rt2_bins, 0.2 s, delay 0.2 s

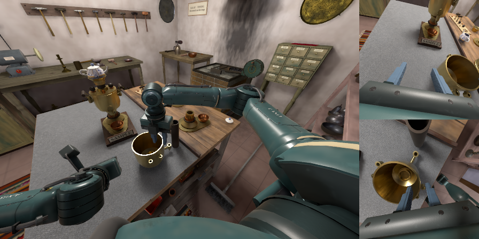R 447 -119 172, -1 0 -100, -65 -76 1, 34. L 422 92 181, 79 6 -61, 8 -100 1, 63. Base. Head -27 38. Camera 106 -39 550, 70 -36 -62, -45 -89 0

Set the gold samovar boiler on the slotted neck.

0 129 125 125 128 128 128 177 128 128 128 128 128 128 108 128 128 128 128 128
